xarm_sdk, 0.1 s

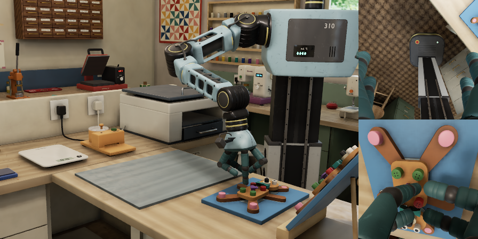R 492 -269 65, 15 17 -97, -64 -73 -22, 0, tips 1 -3 134, 19 13 106, -19 13 106, -19 -12 106. L 398 111 399, 0 0 -100, 0 -100 0, 112, tips 19 66 131, 19 -66 131, -19 -66 131, -19 66 131. Base. Camera 1587 -414 455, -98 -3 -21, -3 100 2
right.set_servo_cartesian([492.1, -268.8, 65.0, -167.0, -0.1, -41.3])
right.set_gripper_position(3)
right.move_thumb(1.1, -3.5, 133.9)
right.move_index(18.6, 13.1, 105.8)
right.move_middle(-18.6, 12.9, 105.8)
right.move_ring(-18.6, -12.2, 105.9)
left.set_servo_cartesian([398.0, 111.4, 399.4, -179.9, 0.2, 0.1])
left.set_gripper_position(850)
left.move_thumb(18.6, 66.1, 131.0)
left.move_index(18.6, -66.1, 131.0)
left.move_middle(-18.6, -66.1, 131.0)
left.move_ring(-18.6, 66.2, 131.0)
base.move(0.0, 0.0, 0.0)

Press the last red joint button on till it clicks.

right.set_servo_cartesian([466.5, -248.0, 66.9, -167.0, 0.1, -41.2])
right.set_gripper_position(0)
right.move_thumb(1.1, -0.6, 132.7)
right.move_index(18.6, 12.9, 105.6)
right.move_middle(-18.6, 13.0, 105.8)
right.move_ring(-18.6, -12.3, 105.8)
left.set_servo_cartesian([395.7, 112.4, 399.7, -180.0, 0.1, 0.1])
